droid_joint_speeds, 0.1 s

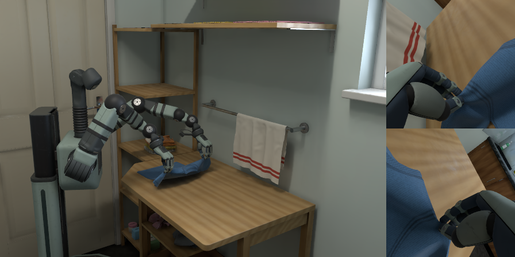R joints 152 -9 54 108 68 -29 50, 442 -53 94, 0 -1 -100, 73 -69 0, 0, tips 14 38 102, 18 49 105, 4 47 105, -11 44 102. L joints 130 15 31 68 12 -38 -52, 645 119 93, -1 1 -100, -73 69 1, 0, tips 14 -35 103, 18 -47 105, 3 -46 104, -11 -42 102. Torso joints 508. Base. Camera 343 -1708 726, 13 96 -25, 99 -13 1

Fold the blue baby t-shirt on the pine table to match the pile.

[0.12, 0.20, -0.05, 0.02, -0.13, 0.08, -0.42, 1.00, 0.000, 0.000, 0.000, 0.000, 0.000, 0.000, 0.000, 0.000, 0.000, 0.000, 0.000, 0.000, 0.16, 0.06, -0.03, 0.08, 0.06, -0.06, 0.03, 1.00, 0.000, 0.000, 0.000, 0.000, 0.000, 0.000, 0.000, 0.000, 0.000, 0.000, 0.000, 0.000, 0.000, 0.000, 0.000, 0.00]
